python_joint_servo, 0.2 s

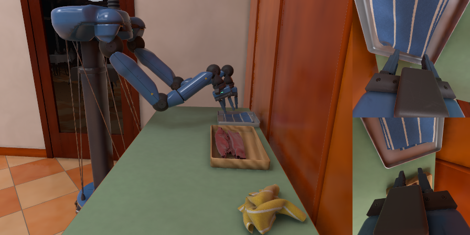R joints -18 33 92 -7 -102 -74, 656 -61 104, 41 0 -91, 91 -1 41, 36. L joints -8 42 71 -1 -105 -83, 682 136 66, 14 -1 -99, -99 1 -14, 62. Torso joints 539. Base. Camera 530 -1427 468, -11 95 -29, 99 12 -1
right.servo_j([-0.309, 0.571, 1.606, -0.127, -1.775, -1.299])
right.gripper.move(0.036)
left.servo_j([-0.135, 0.733, 1.236, -0.012, -1.833, -1.452])
left.gripper.move(0.062)
torso.move(0.539)
base.move(0.000, 0.000, 0.000)

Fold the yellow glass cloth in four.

right.servo_j([-0.309, 0.570, 1.608, -0.128, -1.776, -1.299])
left.servo_j([-0.154, 0.622, 1.496, -0.037, -1.859, -1.446])
left.gripper.move(0.040)
